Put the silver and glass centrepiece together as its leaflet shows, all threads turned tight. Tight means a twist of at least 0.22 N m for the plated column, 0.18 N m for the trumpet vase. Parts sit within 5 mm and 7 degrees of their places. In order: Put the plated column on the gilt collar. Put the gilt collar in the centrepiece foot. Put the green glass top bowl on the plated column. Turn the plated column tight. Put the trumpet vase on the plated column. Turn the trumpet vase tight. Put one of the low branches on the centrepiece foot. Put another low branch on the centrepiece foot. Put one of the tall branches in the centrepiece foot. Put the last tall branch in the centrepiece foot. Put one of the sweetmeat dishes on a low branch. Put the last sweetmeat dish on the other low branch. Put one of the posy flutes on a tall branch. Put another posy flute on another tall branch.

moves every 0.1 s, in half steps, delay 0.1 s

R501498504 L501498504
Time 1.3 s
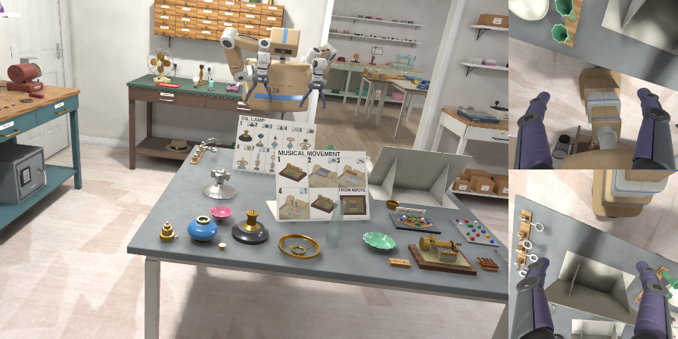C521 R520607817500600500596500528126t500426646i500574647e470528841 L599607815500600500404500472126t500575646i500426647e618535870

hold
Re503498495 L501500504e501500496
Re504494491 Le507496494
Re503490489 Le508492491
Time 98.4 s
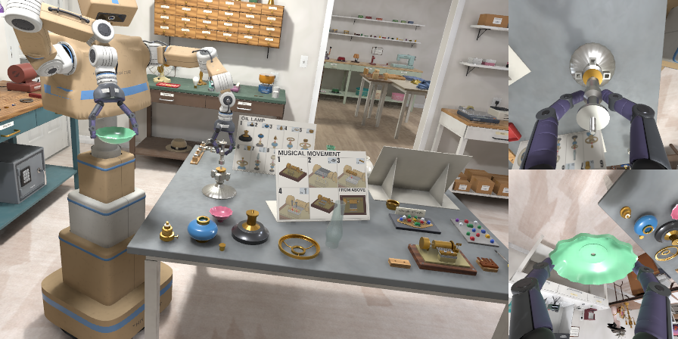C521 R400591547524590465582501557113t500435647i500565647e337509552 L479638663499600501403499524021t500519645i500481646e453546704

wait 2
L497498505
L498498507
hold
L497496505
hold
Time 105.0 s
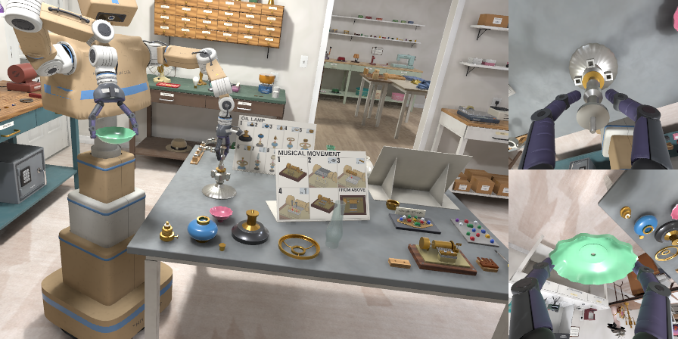C521 R400591547524590465582501557113t500435647i500565647e337509552 L479643663500600500470500405035t500526646i500474647e453548704

L497496503499380498500
L497498503499384498500
L497498503500384500500e496514493
L497498505500380500500e496506493
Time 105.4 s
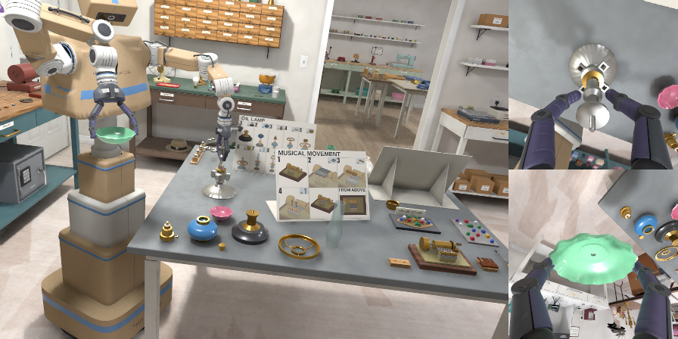C521 R400591547524590465582501557113t500435647i500565647e337509552 L479643663500600500553500415035t500526646i500474647e453552706

L497496503500380500500e497502490
L497498503500380500500
L499498502500380500500e495504491
L497498505500382500500e498498492
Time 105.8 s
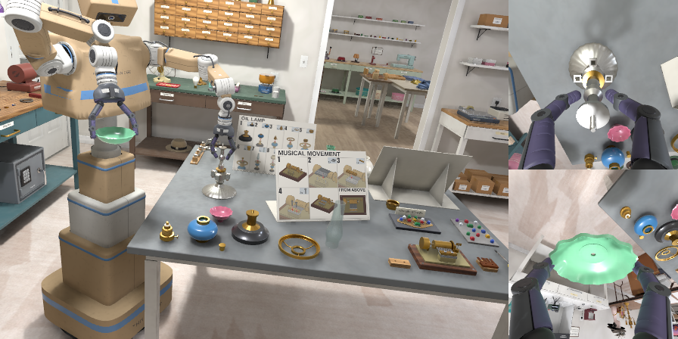C521 R400591547524590465582501557113t500435647i500565647e337509552 L479643663500600500599500485035t500526646i500474647e453553706

L497496503499380498500e500496492
L497496503499378498500
L497498505500380500500e496506493
L497498505498380501500e499500496
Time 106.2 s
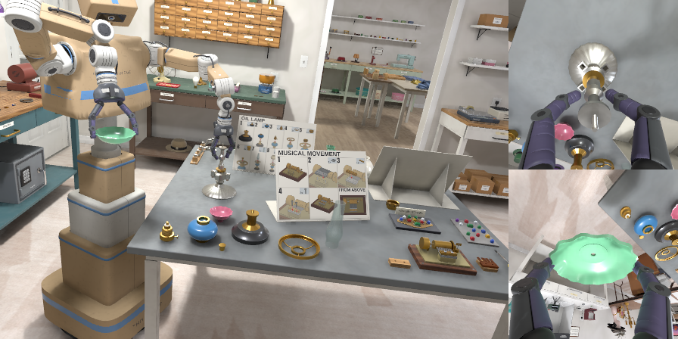C521 R400591547524590465582501557113t500435647i500565647e337509552 L479643663501600500576499565035t500526646i500474647e453553706

L499496502498380501500e498496494
L497498503500380500500
L497496503500382500500e496504493
L497498505500382500500e498500492
